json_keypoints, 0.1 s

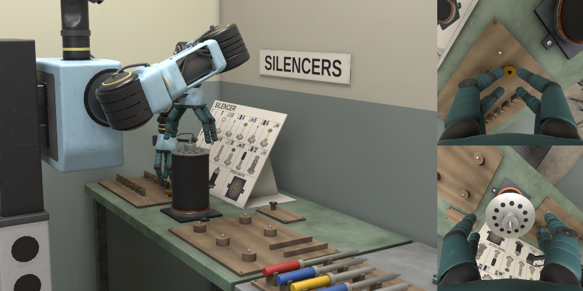R 396 109 214, -1 0 -100, -56 83 1, 110, tips 19 -62 132, 19 64 132, -19 63 131, -19 -63 132. L 414 285 62, 0 0 -100, -73 -68 0, 19, tips 19 18 131, 19 -18 131, -19 -18 131, -19 18 131. Base. Camera -391 -1379 502, 50 85 -18, 86 -51 0
{"right": {"points": [396.5, 109.1, 333.8, 432.1, 55.7, 213.4, 359.3, 163.0, 214.2], "thumb": [18.5, -62.4, 131.6], "index": [18.6, 63.5, 131.5], "middle": [-18.6, 62.8, 131.4], "ring": [-18.6, -63.4, 131.7]}, "left": {"points": [414.1, 285.4, 182.5, 399.1, 271.9, 62.5, 428.0, 298.6, 62.4], "thumb": [18.7, 18.0, 130.7], "index": [18.6, -17.6, 131.2], "middle": [-18.6, -17.7, 130.8], "ring": [-18.6, 18.0, 130.9]}, "base": [0.0, 0.0, 0.000]}

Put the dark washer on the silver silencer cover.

{"right": {"points": [402.6, 108.7, 339.8, 436.5, 63.7, 220.3, 367.3, 149.9, 219.4], "thumb": [18.5, -51.8, 131.0], "index": [18.6, 52.3, 130.9], "middle": [-18.6, 51.0, 130.9], "ring": [-18.6, -52.7, 131.1]}, "left": {"points": [414.1, 285.6, 182.4, 399.1, 272.0, 62.5, 428.1, 298.7, 62.3], "thumb": [18.7, 18.5, 130.7], "index": [18.6, -17.5, 131.2], "middle": [-18.6, -18.2, 131.0], "ring": [-18.6, 17.4, 130.8]}}
